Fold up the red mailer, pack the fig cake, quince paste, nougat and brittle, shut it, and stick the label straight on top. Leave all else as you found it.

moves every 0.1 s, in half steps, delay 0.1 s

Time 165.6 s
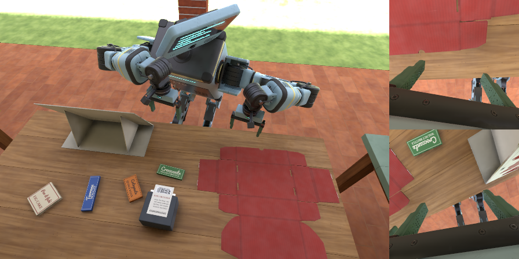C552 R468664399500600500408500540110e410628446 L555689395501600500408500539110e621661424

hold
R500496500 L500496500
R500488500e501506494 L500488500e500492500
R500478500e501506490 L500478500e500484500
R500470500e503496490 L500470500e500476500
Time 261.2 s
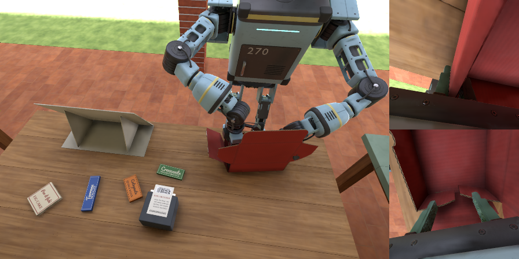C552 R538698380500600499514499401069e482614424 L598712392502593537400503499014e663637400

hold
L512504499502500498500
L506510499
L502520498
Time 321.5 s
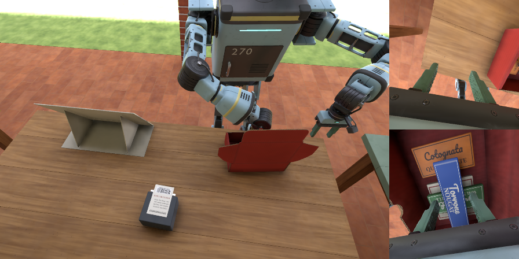C552 R562699378500600499501499400071e496615407 L635685385496600495400496508070e695619438

R481416504500506496500 L488478479482528514500
R476440502499518492500 L486478479482528514500
R470472503499528488500 L486480479482528514500
R463486504497532486500 L488478479482528514500
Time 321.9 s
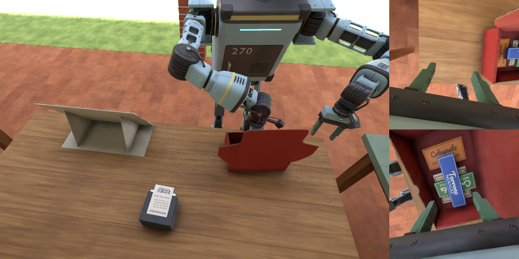C552 R557686379506600498488499401070e486607409 L632680380482597484406488531070e697619442

R457490504498534484500 L488476479482528514500
R455492506498534484500 L488478479482528514500
R455492506497534486500e433494525 L488478479480528514500
R457492506497532486500e437494528 L488478479480528514500
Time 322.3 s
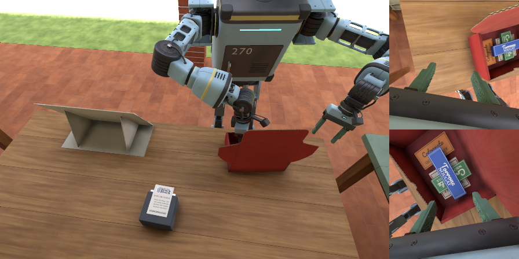C552 R547684380517598493463499407070e471606414 L630675375467592476416484552070e700619445

R457494506498532484500e437498532 L488478479482526514500
R455494504498532484500 L488478479482526514500
R455492504498532484500 L488478479482528514500
R455492506497532486500 L488478479482528514500
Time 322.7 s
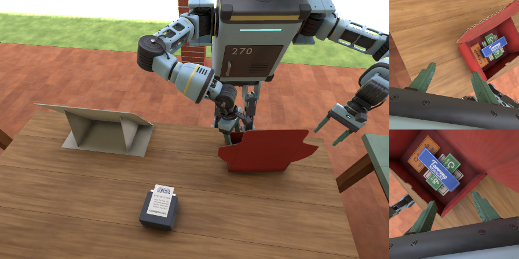C552 R538683381525596486444503417070e460606419 L627671371454585473429483569070e700620446

R455492506497534486500 L488480479482528514500
R457494506498534484500 L488478479482528514500
R457494506498532484500 L488478479482528514500
R457494506497532486500 L486478479482528514500e491508489
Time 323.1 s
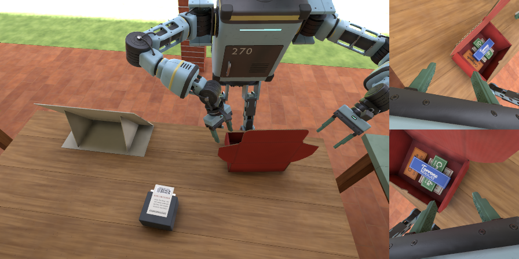C552 R527681383532592476423510437070e445609431 L624665366438574475450487586070e699623445

R457494504497532486500 L486480479482528514500e489508485
R455492504498532484500 L488478479480528514500
R455492506498534484500e461506552 L488480481482526514500
R457490504495534485500 L493486487489516509500
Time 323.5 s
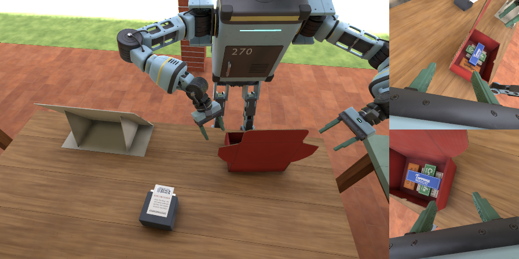C552 R519680383535587466412518455070e437611439 L622661362427565480468494595070e697625442

R460492502497532486500
R466492499498530484500
R475488493495524485500 L500498500
R485486488493502491500
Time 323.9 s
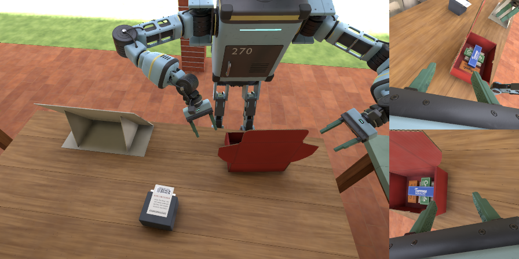C552 R510677383536582454407529478070e430612452 L621660361424562481473496596070e695626441

R492486483488478497500
R498484478486468499500
R503482474484466498500
R507480473484466498500
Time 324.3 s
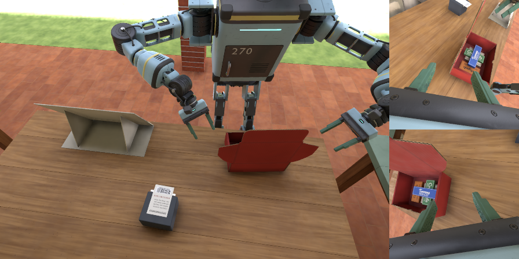C552 R509673379547576455414527457070e429612454 L621660361424562481473496596070e696626441

R509480471486466499500
R511480471486466499500
R511482471486466499500
R509482471484466498500
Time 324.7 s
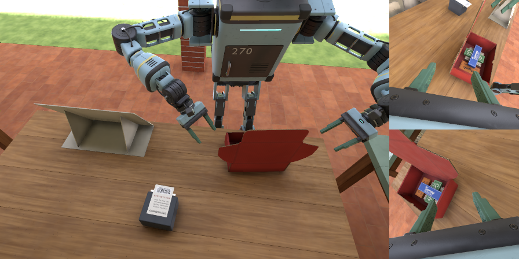C552 R511669372559571461429522433070e430612451 L621660361424562481473496596070e696626441

R509480471484466498500
R509480473486466499500e515506475
R509480473486466499500e517506474
R511480471484466498500
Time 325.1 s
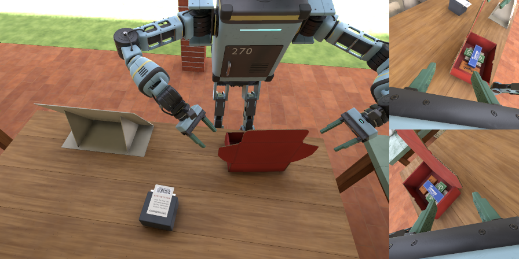C552 R513664366569566470449515415070e433614445 L621660361424562481473496596070e696626441

R511482471484466498500
R509482471486466499500
R509482473486468499500
R506488484492480499500
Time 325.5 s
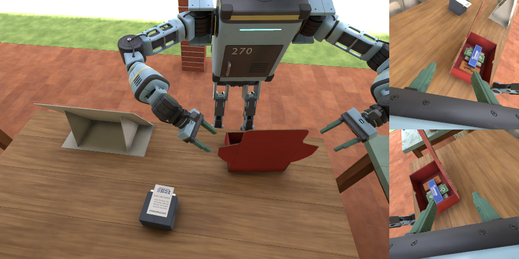C552 R515661360575563481470506405070e437616440 L621660361424562481473496596070e695626441

hold
hold
hold
hold
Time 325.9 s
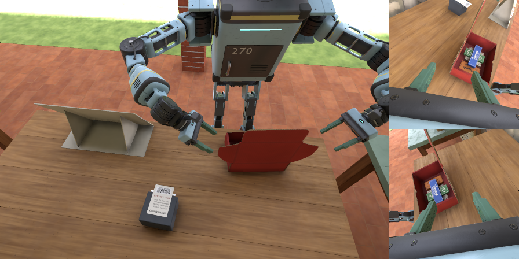C552 R515660359576563484476504403070e440617437 L621660361424562481473496596070e695626441

hold
hold
R498502498
hold
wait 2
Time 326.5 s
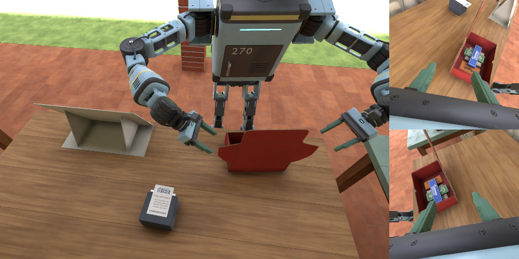C552 R515660359576563483475504403070e440618437 L621660361424562481473496596070e695626441

Le500508500
Le496520500
Le494528501
R500498500 Le492530501
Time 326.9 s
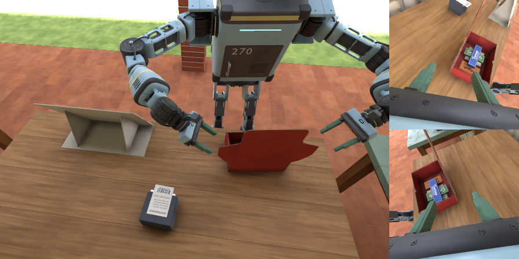C552 R515660359576563483475504403070e440618437 L621660361424562481473496596070e695630441

Le492532501
Le490532501
Le488532501
hold
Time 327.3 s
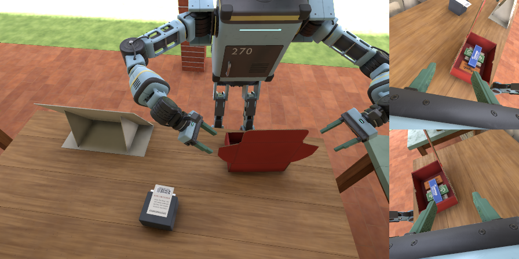C552 R515660359576563483475504403070e440617437 L621660361424562481473496596070e693637441

L500502500
hold
hold
R526520497498500500500 L474522495
R553542493496500500500e520512476 L449542491498500500500
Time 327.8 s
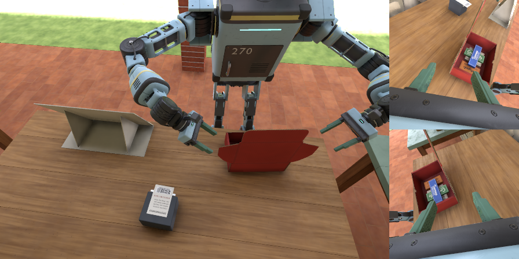C552 R516660359576563483475504403070e440618437 L621660360424562481473497596070e692637441

R561552490496500500500 L441552488496500500500
R557542490496500500460 L447544489496500500460
R534526499 L466526499
R511510509498502500460 L487508509498500500460
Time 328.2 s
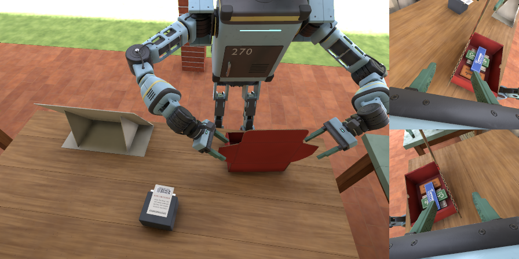C552 R529671357576562482476502403055e446622431 L608671359424562480473498596055e686644437

R501500512498502500460 L499498512498500500460
R501498512500500500460 L501500512500500500460
R501500506
R502500504500502500500 L500500502500496500500
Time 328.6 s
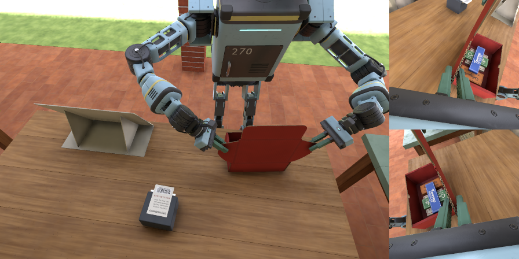C552 R529671360576562481475501403003e445622432 L608671361424562480474499596003e687644438

R499502506498516502500 L500502504498484500500
R501504512498528502500 L499502510496470500500
R502504516496534502500e480460518 L497502514496464500500
R503504514496534502500 L497502514496466500500
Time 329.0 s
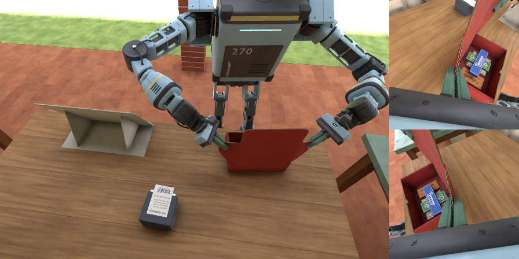C552 R530671362571561466458498409002e441617435 L607671363429561465456501590002e692643444

R503504510498528502500 L497502510498472500500
R503504508500520500500 L497502508498478500500
R503504508500516500500e498490502 L499502506500482500500
R505504511500516500500e495512506 L497502506500482500500
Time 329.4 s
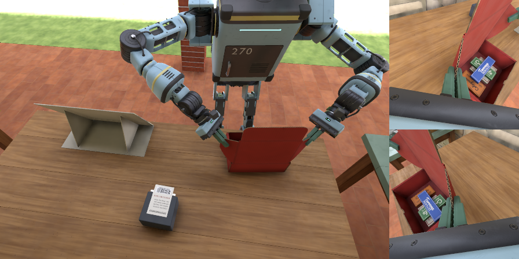C552 R531671364566560454444497417002e441609436 L606671365436560452442503582002e694643447

R507504513500522500500 L497504508498478500500
R509506513498526500500 L495504510498472502500
R507506509498530500500 L493504511498470502500
R509506509498534498500 L491506511498468502500
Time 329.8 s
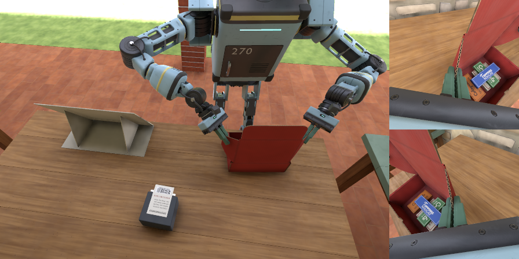C552 R532671366556558441430495428002e438617438 L605671367445558440428505570002e694645449

R509506507498534498500 L489506509498466502500
R509506507498534498500 L489506509498466502500
R509506507498534498500 L489506507498466504500
R511506507496534498500 L489506507498466504500
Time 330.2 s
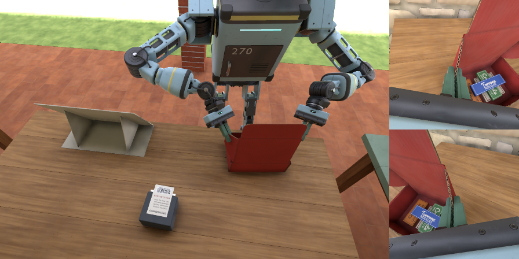C552 R534672369538554425412495452002e442631437 L603672370464554424411505546002e687658450

R512506505498534496500 L489506505498466504500
R512506505498534496500 L489506505498466504500e449542487
R512506503496534496500 L489508505498466504500e445540486
R512506503496534496500 L490508503498466504500e439540490
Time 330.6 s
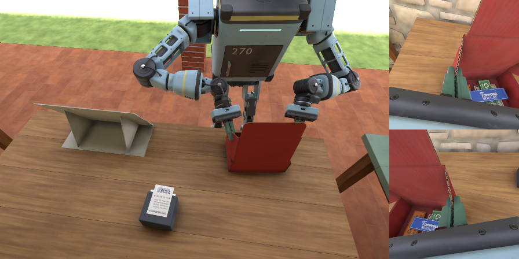C552 R537672371518550415403497477002e451640432 L600672372484550415402503521002e676668449

R512506503498534496500 L488508503497466506500e435538489
R512506501497534494500 L488508501497466506500
R510508505495530493500 L490510503495470506500
R507510509488524495500 L493512507489476505500
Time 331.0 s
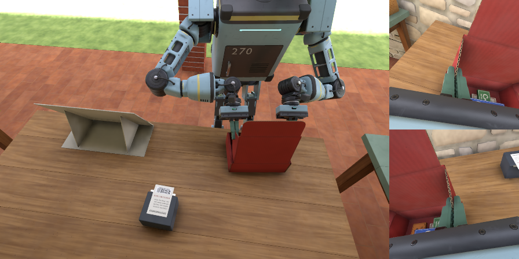C552 R539673372498546411400500502002e463648427 L597673373503546411400499496002e663675447

R505516515480516496500e528530501 L497518514481484504500
R500522522474508497500e511528511 L500522522474492501500
R498526524470502499500e502530518 L502526524470498499500
R496528524468500501500e502530520 L502528522470500499500
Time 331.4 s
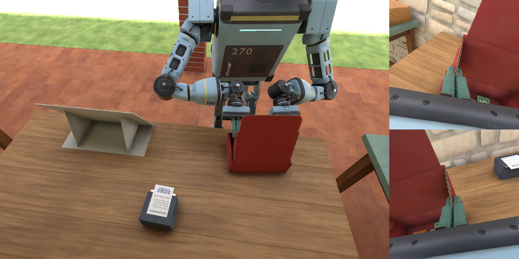C552 R540676376493529405400503508002e467653427 L597676377509529405401496489002e661679452

R496530524470498501500e502530520 L502530522470502497500
R496530522470498501500e504528520 L502530520470502497500
R494532520470498501500e508528519 L502532520468502497500
R494534520470498501500e510526517 L502532518470502495500
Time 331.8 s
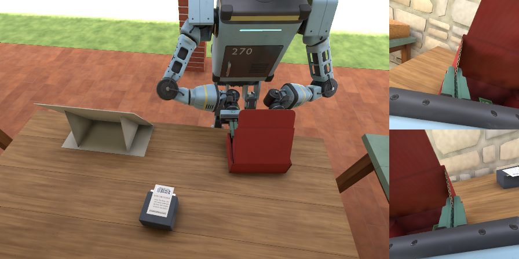C552 R540682381496500400400503504002e468660432 L597682382507500400400495493002e666682462

R494526516478500500500 L503524514478502496500
L501512506
L500504500502500500500
R496506502502500498500
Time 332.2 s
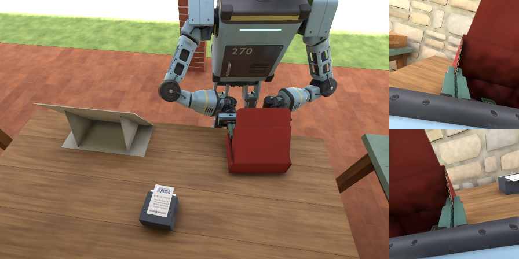C552 R540684383497489401400503502002e469663434 L597685384505489401400496495002e666682464

hold
hold
L500502500502498500526
hold
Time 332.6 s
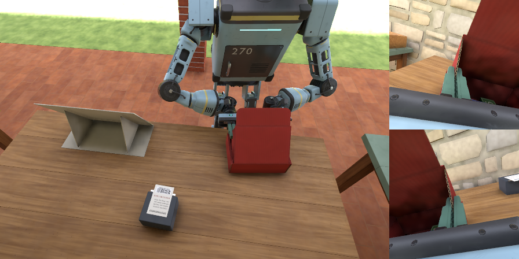C552 R539685383498488401400503502002e469663434 L597685384505488401400497495011e666682464

L498500500502500500500
hold
L503500510
L510504543502504498500
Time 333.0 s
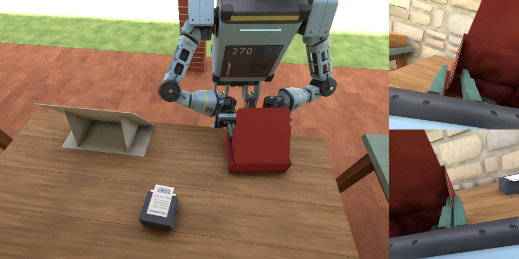C552 R539685383498488401400503502002e469663434 L597685384505489401400496495028e666682464

L524506563507508495500e551482531
L546498545513514487500
L561492512518518482500
L561488490520520480500
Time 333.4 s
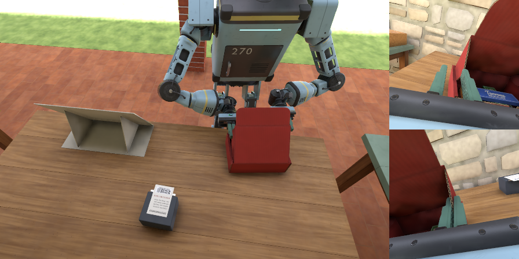C552 R539685383498488401400503502002e469663434 L605686394497497400400503503028e677678470

L550486481520520480500
L535486475520520478500
L521488470520520478500
L516488463520520480500
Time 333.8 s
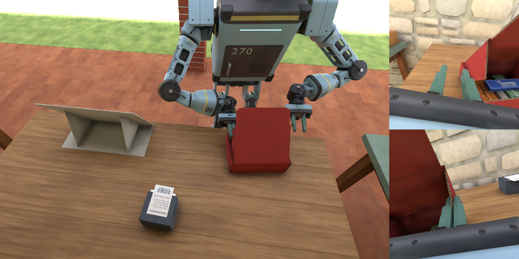C552 R539685383498488401400503502002e469663434 L615683388481516403404519522028e696658468

L512488461520520480500
L512486461520520478500
L512486461522518478500
L512488461522518480500
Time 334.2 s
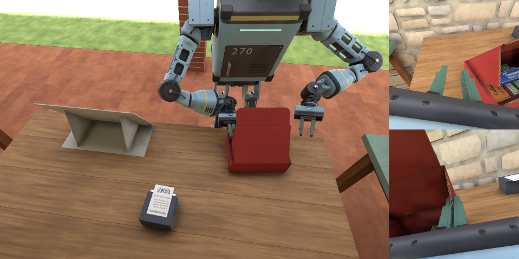C552 R539685383498488401400503502002e469663434 L618680381472533410412529537028e700649464

L512488461520520480500
L512486463520520480500
L508484463522520480500e502442462
L503482468522520480500
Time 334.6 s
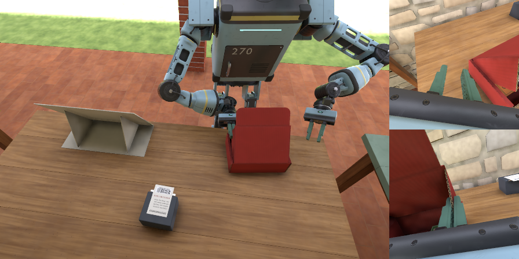C552 R539685383498488401400503502002e469663434 L620677371466553423425534557028e702634455

L497476474520518478500
L486468482522518478500
L475458487522520480500
L466454495522520480500
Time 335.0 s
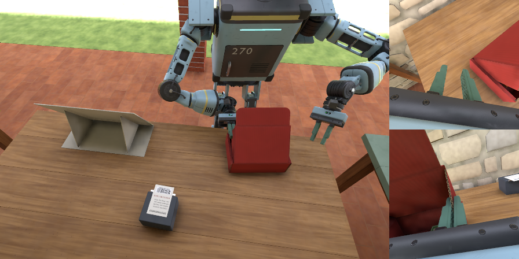C552 R539685383498488401400503502002e469663434 L619671367465568435438535570028e700626448

L462452500522520478500
L462450502520520478500
L462448500520520478500
L462450500522518478500
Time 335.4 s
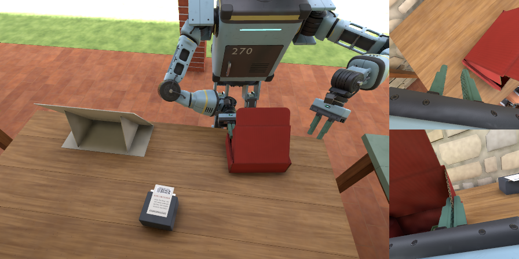C552 R539685383498488401400503502002e469663434 L611660367469582453456532584028e693617436

L460454502522518480540
L455462508520520480540
L446476513520520480535e433462451
R498504500 L434492521520518478500
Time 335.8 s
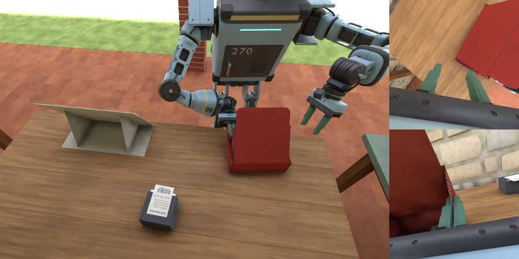C552 R539685383498488401400503502002e469663434 L599650368478594474476521595064e677606422

L423506528520518478500
L416516532520520480500
L418518534520520480500
L418520536520518478500
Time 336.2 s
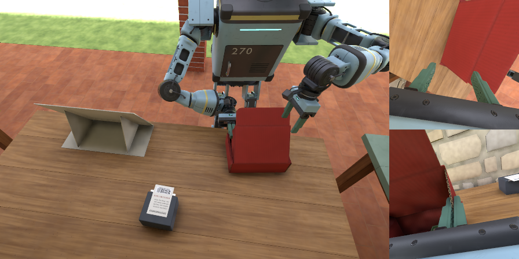C552 R539685383498488401400503502002e469663434 L582652375492599491493508599070e656604412

L426522535518516482500e406496477
L458534538509510491500e455506489
L490544537502502498500e500518498
L503552532
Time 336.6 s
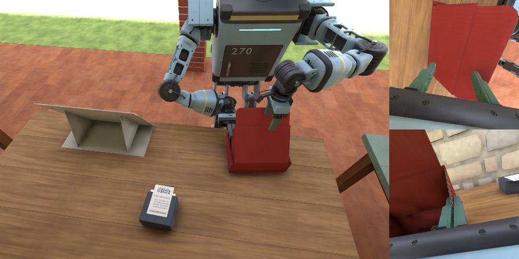C552 R539685383498488401400503502002e469663434 L572658382500600500501500600070e644604408

L502558522
L501566510
L501570492
L503566474
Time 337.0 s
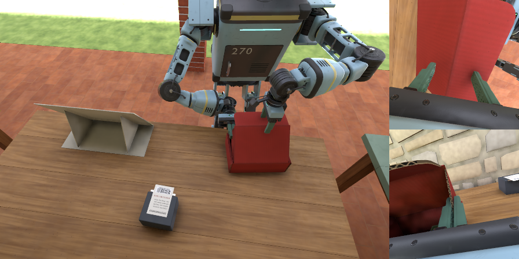C552 R539685383498488401400503502002e469663434 L572670387500600501501499600071e645610408

L501554466
L502530476
L501514490
hold
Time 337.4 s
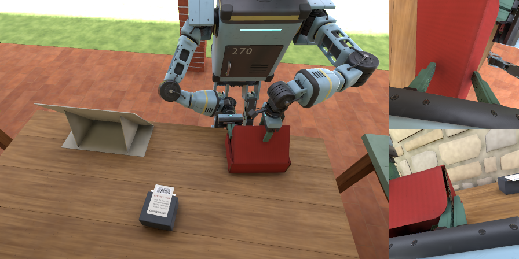C552 R539685383497488401400503502002e469663434 L572678383500600502501498600071e644616408

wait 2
L501510494
L502500502
L501490510
L501480514e508480501
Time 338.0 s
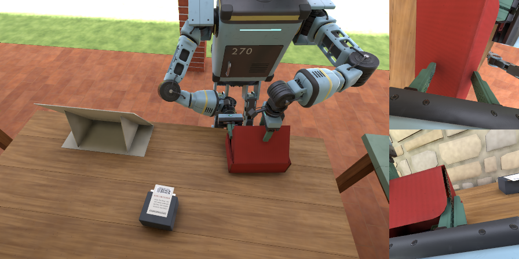C552 R539685383497489401400503502002e469663434 L572677384500600501501499600070e644615408

R500502500502500498526 L501476514
L501484508
hold
R500500500
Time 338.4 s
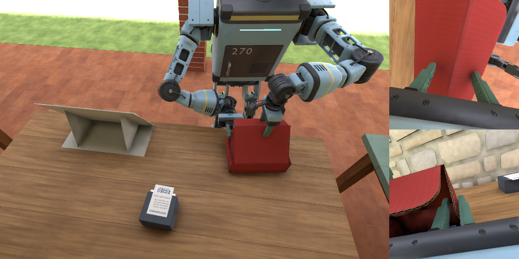C552 R539685383497490401400503502028e469663434 L572673387500600500500500600070e645612408

R499500506
R496504540502502500500e491528533
R489510569506500501500e476544562
R475506554514492501500e448512553
